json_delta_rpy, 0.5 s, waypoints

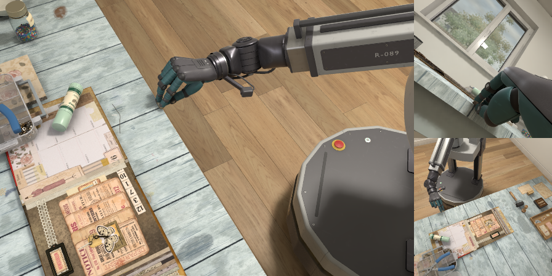R 672 207 759, 58 58 -57, 41 40 82, 0, tips 15 43 121, 24 52 120, 6 52 122, -8 31 74, -17 31 66. Camera 411 759 1472, 16 -55 -82, -96 -28 0

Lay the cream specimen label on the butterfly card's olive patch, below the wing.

{"arm": {"position": {"x": 1.0, "y": 1.6, "z": 7.2}, "rotation": {"roll": -0.1, "pitch": 0.2, "yaw": 0.0}, "thumb": {"thumb_x": 7.4, "thumb_y": 41.9, "thumb_z": -30.6}, "index": {"index_x": -7.2, "index_y": -22.0, "index_z": -12.0}, "middle": {"middle_x": -3.0, "middle_y": -24.2, "middle_z": -14.3}, "ring": {"ring_x": 0.1, "ring_y": -1.7, "ring_z": -6.1}, "little": {"little_x": 1.4, "little_y": -0.8, "little_z": -5.7}}}
